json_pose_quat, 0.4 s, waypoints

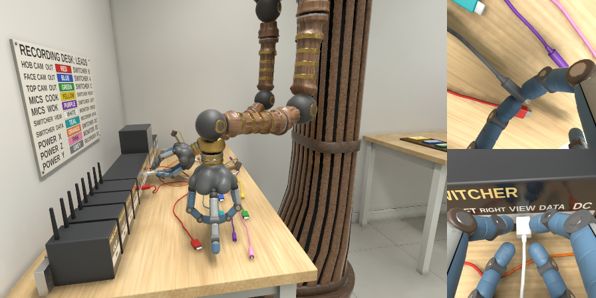R 668 3 58, 90 0 -43, -32 -67 -67, 34, tips 0 -27 179, 27 0 179, 0 27 179, -26 1 178. L 470 491 43, 1 0 -100, -100 9 -1, 8, tips 0 14 162, 128 0 172, 0 -14 161, -119 0 176. Base. Camera 535 1170 436, -14 -96 -25, -99 15 -3
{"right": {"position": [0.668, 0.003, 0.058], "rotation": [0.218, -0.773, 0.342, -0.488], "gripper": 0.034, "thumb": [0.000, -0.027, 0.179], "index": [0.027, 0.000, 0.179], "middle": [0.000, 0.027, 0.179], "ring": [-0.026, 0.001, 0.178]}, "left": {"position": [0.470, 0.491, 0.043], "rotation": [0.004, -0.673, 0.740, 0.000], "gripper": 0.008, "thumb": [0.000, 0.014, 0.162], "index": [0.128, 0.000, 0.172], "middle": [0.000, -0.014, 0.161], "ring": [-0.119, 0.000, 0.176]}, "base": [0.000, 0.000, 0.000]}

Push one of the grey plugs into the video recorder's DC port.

{"right": {"position": [0.655, 0.004, 0.068], "rotation": [0.218, -0.772, 0.342, -0.489], "gripper": 0.030, "thumb": [0.000, -0.024, 0.178], "index": [0.024, 0.000, 0.178], "middle": [0.000, 0.024, 0.178], "ring": [-0.024, 0.000, 0.178]}, "left": {"position": [0.472, 0.478, 0.050], "rotation": [0.015, -0.656, 0.754, -0.018], "gripper": 0.000, "thumb": [0.000, 0.009, 0.159], "index": [0.130, 0.000, 0.171], "middle": [0.000, -0.007, 0.157], "ring": [-0.117, 0.000, 0.177]}}
